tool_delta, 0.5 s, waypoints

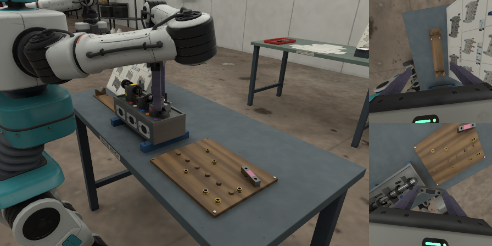R -76 310 822, 0 100 -1, -6 -1 -100, 79. L -410 289 1278, 0 100 0, 80 0 59, 128. Base. Camera 504, 0 43 90, 100 -1 0

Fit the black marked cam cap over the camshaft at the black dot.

R454393473500500564490 L500500500500500500500
